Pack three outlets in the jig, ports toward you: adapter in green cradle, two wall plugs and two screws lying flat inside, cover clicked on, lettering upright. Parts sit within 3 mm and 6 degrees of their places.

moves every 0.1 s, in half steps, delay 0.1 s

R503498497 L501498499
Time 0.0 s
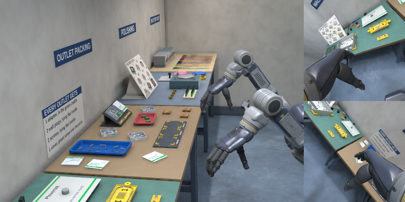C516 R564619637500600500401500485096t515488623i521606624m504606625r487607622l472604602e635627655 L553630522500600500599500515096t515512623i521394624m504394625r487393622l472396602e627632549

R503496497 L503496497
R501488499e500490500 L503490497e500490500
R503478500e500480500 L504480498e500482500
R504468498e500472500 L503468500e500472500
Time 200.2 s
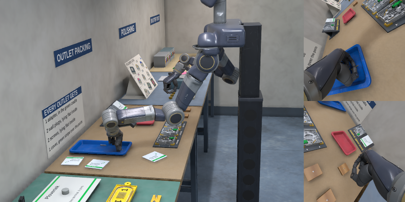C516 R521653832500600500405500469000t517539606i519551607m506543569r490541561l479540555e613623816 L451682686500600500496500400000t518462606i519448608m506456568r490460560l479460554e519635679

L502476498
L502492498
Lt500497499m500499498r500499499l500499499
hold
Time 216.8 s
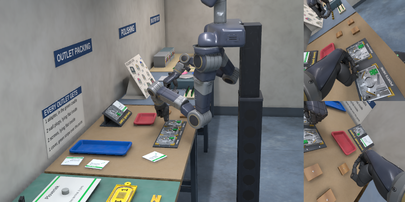C516 R521653832500600500405500469000t517539606i519551607m506543569r490541561l479540555e613623816 L518673759513598485483487402000t517463606i519447608m506456564r490458557l478459552e551645688

L561522539497506496500
L530542519
L509540504500502500500
Rt501502499 L502526500
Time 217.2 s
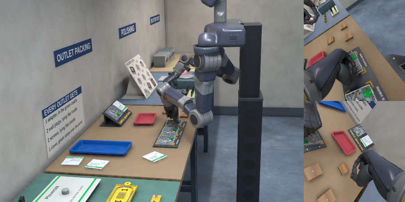C516 R521653832500600500405500469000t517539606i519551607m506543569r490541561l479540555e613623816 L527680765514597482480485403000t517463606i519447608m506456564r490458557l478459552e552645688

L502512498502500500500
hold
Rt500502499
hold
L500498498t501498500i501503498
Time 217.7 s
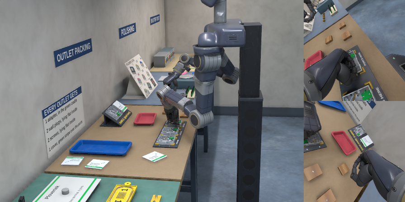C516 R521653832500600500405500469000t518539606i519551607m506543569r490541561l479540555e613623816 L527682765514598483480486403000t517463606i519447608m506456564r490458557l478459552e552645687

Lt500499500i500501499
Lt500501500i500499500
Lt500502500i500498500
Lt500504500i500496500
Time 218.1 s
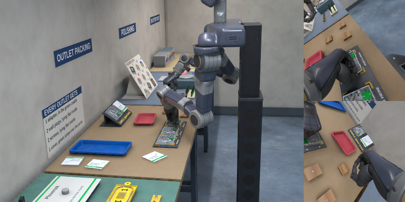C516 R521653832500600500405500469000t517539606i519551607m506543569r490541561l479540555e613623816 L527682765514598483480486403000t518463606i519447608m506456564r490458557l478459552e552645687

Li499494500m500500502r500501502l500501501
Lt500501500i499495500m500501505r500500503l500500503
Lm500501507r500500504l500501504
L502494498m500500503r500500504l500501502
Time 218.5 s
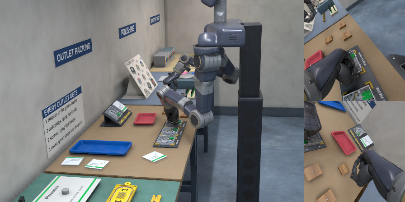C516 R521653832500600500405500469000t517539606i519551607m506543569r490541561l479540555e613623816 L527682765514598483480486403003t518466606i518441608m506456567r490458559l478459553e552645687

L502466498m500500502r500500503l501502504e502498512
L497440494500498502500t500501500m500500502
L470440469502490502500r500500502
L440456440502480502500m500500502l500500502
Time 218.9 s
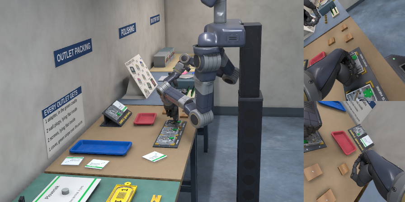C516 R521653832500600500405500469000t517539606i519551607m506543569r490541561l479540555e613623816 L526675765514598484480486403003t518466606i518440608m506457571r490458563l479461558e552645689

L420476422503474504500m500500502r500501501
L412492415503472506500r500501501
L412498415503472506500
L413496417503472506500r500501501
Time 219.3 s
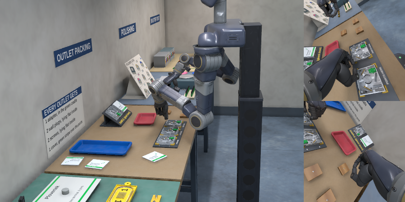C516 R521653832500600500405500469000t517539606i519551607m506543569r490541561l479540555e613623816 L510669750514598489499489401003t517467606i518440608m507457574r490459565l478461559e552646684

L410496415503472506500
L410496415503472506500
L412498415503472506500
L412498415501470506500e477494517
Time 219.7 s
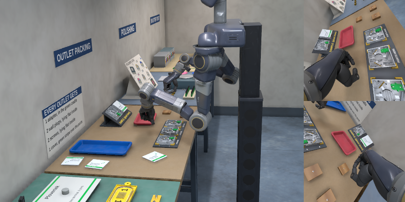C516 R521653832500600500405500469000t517539606i519551607m506543569r490541561l479540555e613623816 L490668732512599494521492402003t517467606i518440608m507457574r490460566l478461560e550646683

L413496417501470506500
L413496419502472508500
L410496415502472508500
L412496415500470508500
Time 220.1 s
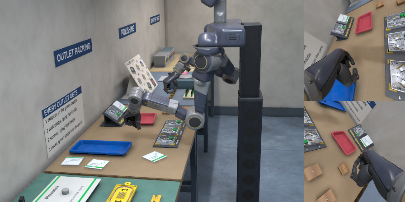C516 R521653832500600500405500469000t517539606i519551607m506543569r490541561l479540555e613623816 L468668712508600499545495411003t517467606i518440608m507457574r490460566l478461560e541643687

L413496417500470508500
L413496417499472506500
L413496417499472506500
L418496422500472508500
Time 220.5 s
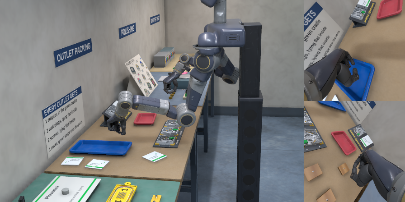C516 R521653832500600500405500469000t517539606i519551607m506543569r490541561l479540555e613623816 L450667696504600500561498421003t517467606i518440608m507457574r490460566l478461560e531640688

L435498437499478506500e455478498
L455498456499484504500e465482501
L477498478
L495498493498496502500
